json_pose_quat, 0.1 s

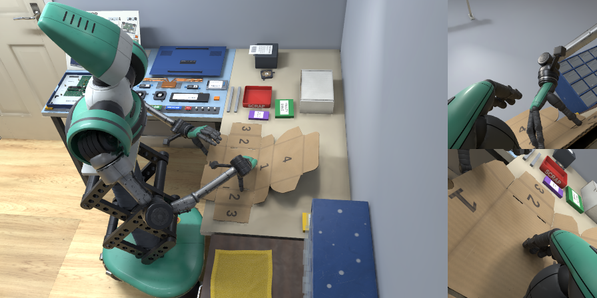R 458 -45 817, 0 2 -100, 15 99 2, 96, tips 15 -12 123, 21 106 124, 4 105 125, -12 106 122, -28 104 102. L 335 69 864, 68 -62 -40, -30 26 -92, 96, tips 16 16 122, 21 -106 124, 4 -106 126, -13 -107 122, -28 -104 102. Base. Camera 505 -1159 2170, -7 68 -73, 100 1 -9
{"right": {"position": [0.458, -0.045, 0.817], "rotation": [0.001, 0.073, 0.997, 0.012], "gripper": 0.096, "thumb": [0.015, -0.012, 0.123], "index": [0.021, 0.106, 0.124], "middle": [0.004, 0.105, 0.125], "ring": [-0.012, 0.106, 0.122], "little": [-0.028, 0.104, 0.102]}, "left": {"position": [0.335, 0.069, 0.864], "rotation": [0.219, -0.342, 0.763, -0.503], "gripper": 0.096, "thumb": [0.016, 0.016, 0.122], "index": [0.021, -0.106, 0.124], "middle": [0.004, -0.106, 0.126], "ring": [-0.013, -0.107, 0.122], "little": [-0.028, -0.104, 0.102]}, "base": [0.000, 0.000, 0.000]}

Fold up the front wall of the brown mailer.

{"right": {"position": [0.457, -0.047, 0.808], "rotation": [-0.005, 0.074, 0.997, -0.003], "middle": [0.002, 0.107, 0.126]}, "left": {"position": [0.352, 0.067, 0.887], "rotation": [0.240, -0.393, 0.751, -0.474], "gripper": 0.095, "thumb": [0.015, 0.011, 0.124], "middle": [0.004, -0.105, 0.126]}}
